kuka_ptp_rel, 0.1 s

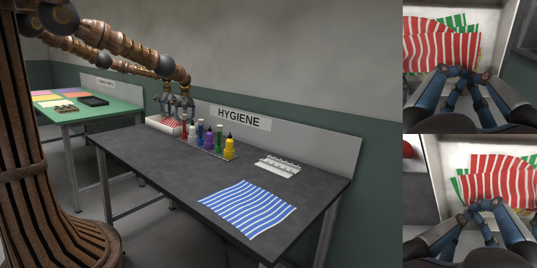R joints 9 67 -87 48 71 -77 -6, 829 -33 55, 0 0 -100, 69 73 0, 0, tips 0 8 175, 14 -1 169, 0 21 173, -13 3 175. L joints 23 66 -88 57 68 -78 -7, 830 157 55, 0 0 -100, -73 68 0, 0, tips 0 1 176, 15 -1 171, 5 -13 168, -6 -9 182. Torso joints 462. Base. Camera -206 -1243 529, 66 67 -33, 72 -70 2

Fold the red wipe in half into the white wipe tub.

R: PTP_REL {A1 0.31, A2 -0.06, A3 -0.07, A4 0.44, A5 -0.11, A6 -0.05, A7 0.15}
